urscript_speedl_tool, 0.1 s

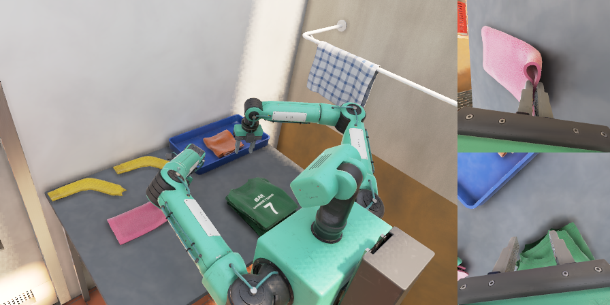R 145 914 1210, -6 100 7, 98 5 20, 50. L -159 1052 1036, -48 77 -43, 58 64 51, 5. Base. Camera 1100, 5 61 79, 100 -9 0

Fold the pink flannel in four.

speedl(in_tool([0.000, 0.000, 0.000, 0.00, 0.00, 0.00]), a=5) # right
rq_move(139) # right
speedl(in_tool([-0.001, 0.067, -0.008, 0.10, 0.03, -0.06]), a=5) # left
rq_move(245) # left
set_base([0.000, 0.000, 0.00])
